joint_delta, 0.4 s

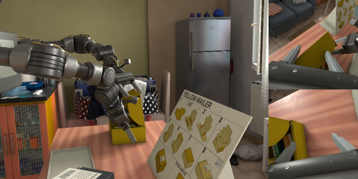R joints 83 31 -102 84 -47 -14 134, 664 -182 73, 41 25 -88, 14 -97 -21, 110. L joints 95 16 -107 81 -30 -8 103, 698 -14 210, 50 -55 -67, -77 -63 -6, 76. Torso joints 788. Base. Camera 599 -1280 420, 8 99 -15, 100 -9 -4

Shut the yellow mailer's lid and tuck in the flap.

R497479486477485492496500 L505463459579458384553501 T498 B500500500
